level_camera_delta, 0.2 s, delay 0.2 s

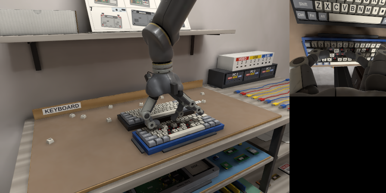R 64 295 549, 8 100 4, 89 -9 46, 46, tips 0 -36 159, 30 123 159, 0 34 162, -30 124 157. Base. Camera 352, -1 35 94, 100 2 0

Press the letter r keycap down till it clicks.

R532482517502500496522t500489515i500503497m500512515r500500499 B500500500
